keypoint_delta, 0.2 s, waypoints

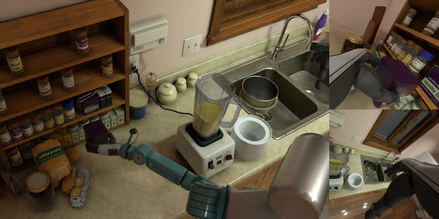R 473 622 746, 0 100 0, 22 0 98, 96, tips 15 -12 123, 21 106 124, 4 106 125. L -195 1196 917, -50 31 81, 85 0 52, 77, tips 14 -2 124, 21 -94 126, 4 -94 125. Camera 1391, 5 74 68, 100 -7 0

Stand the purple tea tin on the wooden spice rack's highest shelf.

R500500499 L485450510484498492510497507t503460495i499523501m500513499
